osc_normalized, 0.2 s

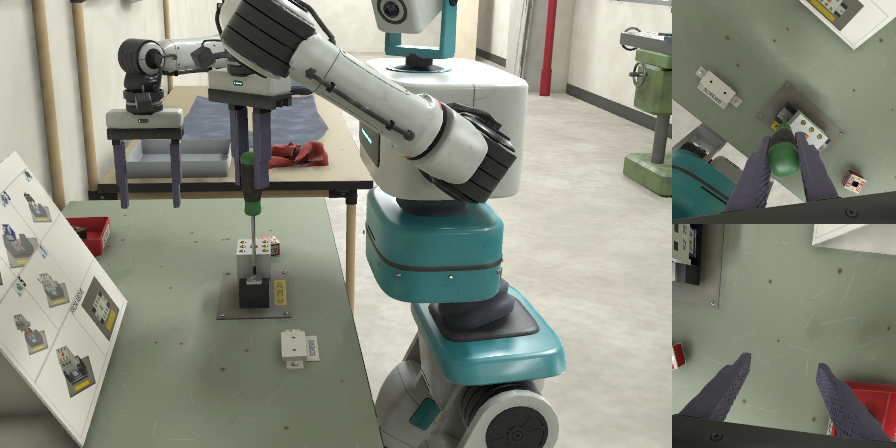R 514 -214 128, 0 0 -100, 100 -3 0, 82. L 329 -2 221, -1 -1 -100, 74 -67 0, 29. Base. Camera 332 1204 538, -11 -94 -31, -99 11 1

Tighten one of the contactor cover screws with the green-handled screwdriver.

[0.000, 0.000, 0.000, 0.000, 0.000, 0.000, -0.28, 0.001, 0.000, -0.002, 0.004, 0.004, 0.626, 0.70, 0.000, 0.000, 0.000]
